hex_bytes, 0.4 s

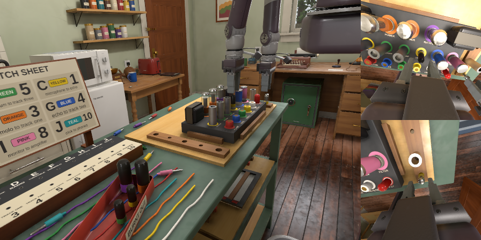R 390 269 1059, 0 100 0, 57 0 82, 38. L 203 227 912, -1 100 1, 57 0 82, 39. Base. Camera 372, -2 36 93, 100 6 0

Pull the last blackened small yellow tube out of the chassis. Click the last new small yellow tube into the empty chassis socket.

7EB7F280C80080080098F80080080080080080094C800800800
